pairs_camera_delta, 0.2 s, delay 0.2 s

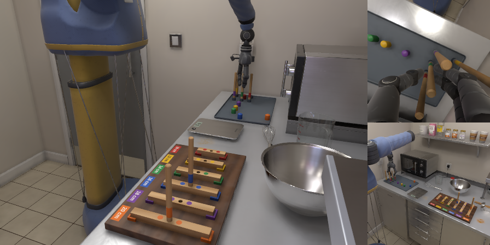R 342 -226 1577, -1 94 35, 2 -35 93, 21, tips 0 -22 177, 15 21 178, -15 21 178. Base. Camera 498, 0 -93 -38

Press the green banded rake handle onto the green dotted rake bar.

position x=+0 y=+46 z=+19 rotation rx=+0.2 ry=+0.1 rz=-0.4 grip=-18 thumb thumb_x=+0 thumb_y=+9 thumb_z=+0 index index_x=+0 index_y=-10 index_z=+0 middle middle_x=+0 middle_y=-10 middle_z=+0 | base forward=+0 left=+0 turn_left=+0.0
